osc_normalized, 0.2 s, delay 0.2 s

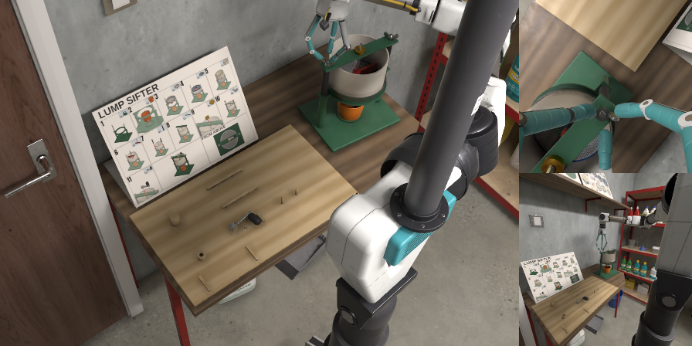R 562 -452 309, 0 0 -100, 100 -2 0, 24, tips 0 -19 199, 16 9 199, -16 9 199. Base. Camera -273 545 1543, 44 -40 -81, -67 -74 0

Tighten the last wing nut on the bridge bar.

[-0.019, -0.005, 0.002, 0.004, 0.002, 0.685, 0.72, 0.000, 0.000, 0.000, 0.000, 0.000, 0.000, 0.000, 0.000, 0.000, 0.000, 0.000, 0.000]
